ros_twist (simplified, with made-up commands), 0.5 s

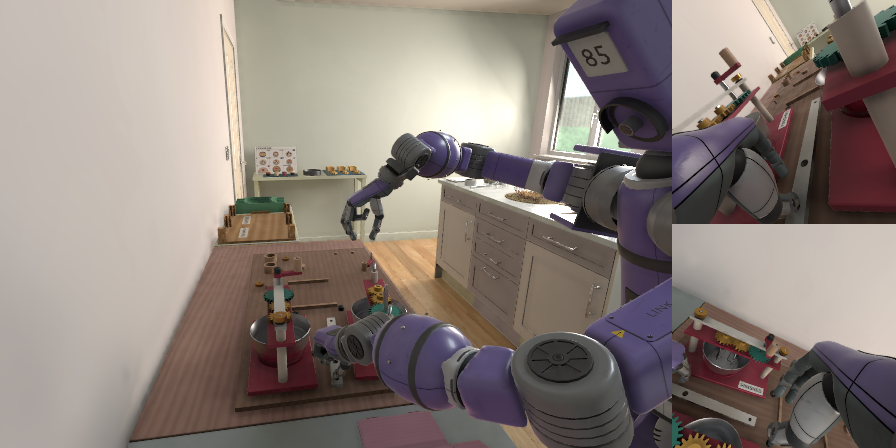R 533 -219 274, 0 0 -100, 100 -1 0, 29, tips 15 25 124, 24 69 126, 7 69 125, -10 40 66. L 588 -30 36, 15 -21 -97, -58 77 -26, 10, tips 16 -31 123, 15 -67 125, 6 -44 74, -9 -40 66. Base. Camera 519 630 542, 9 -96 -28, -100 -9 0

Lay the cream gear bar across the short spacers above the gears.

right_twist: {linear: {x: 0.000, y: 0.000, z: 0.000}, angular: {x: 0.00, y: 0.00, z: 0.00}}
right_gripper: {position: 0.029}
right_thumb: {thumb_x: 0.000, thumb_y: 0.000, thumb_z: 0.000}
right_index: {index_x: 0.000, index_y: 0.000, index_z: 0.000}
right_middle: {middle_x: 0.000, middle_y: 0.000, middle_z: 0.000}
right_ring: {ring_x: 0.000, ring_y: 0.000, ring_z: 0.000}
left_twist: {linear: {x: -0.012, y: 0.073, z: 0.001}, angular: {x: 0.00, y: 0.00, z: 0.00}}
left_gripper: {position: 0.019}
left_thumb: {thumb_x: -0.002, thumb_y: 0.012, thumb_z: 0.002}
left_index: {index_x: 0.000, index_y: 0.000, index_z: 0.000}
left_middle: {middle_x: 0.000, middle_y: 0.000, middle_z: 0.000}
left_ring: {ring_x: 0.000, ring_y: 0.000, ring_z: 0.000}
cmd_vel: {linear: {x: 0.000, y: 0.000}, angular: {z: 0.000}}
